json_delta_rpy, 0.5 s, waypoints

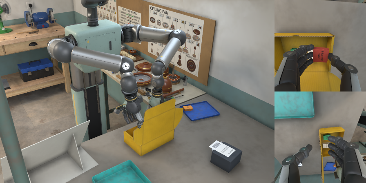R 618 -101 1050, -3 17 -98, -100 0 3, 44, tips 0 -32 145, 23 30 146, 0 30 147, -23 30 146. L 500 138 919, 0 0 -100, 6 100 0, 37, tips 0 29 144, 23 -26 146, 0 -26 146, -23 -25 147. Base. Camera 1515 -747 1834, -70 52 -48, 59 80 0

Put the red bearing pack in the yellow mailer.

{"right": {"position": {"x": -0.3, "y": -0.5, "z": -0.5}, "rotation": {"roll": 0.1, "pitch": 0.0, "yaw": 0.0}, "thumb": {"thumb_x": 0.0, "thumb_y": 0.5, "thumb_z": -0.1}, "index": {"index_x": 0.0, "index_y": 0.2, "index_z": -0.2}, "middle": {"middle_x": 0.0, "middle_y": 0.3, "middle_z": 0.2}, "ring": {"ring_x": 0.0, "ring_y": 0.1, "ring_z": -0.1}}, "left": {"position": {"x": -7.5, "y": -35.5, "z": -67.1}, "rotation": {"roll": -0.3, "pitch": 0.3, "yaw": 3.7}, "grip": 0.18, "thumb": {"thumb_x": 0.0, "thumb_y": -15.1, "thumb_z": -4.3}, "index": {"index_x": 0.0, "index_y": 6.8, "index_z": -1.5}, "middle": {"middle_x": 0.0, "middle_y": 7.4, "middle_z": -1.6}, "ring": {"ring_x": 0.0, "ring_y": 7.6, "ring_z": -1.6}}, "base": {"forward": 0.1, "left": 0.0, "turn_left": 0.0}}
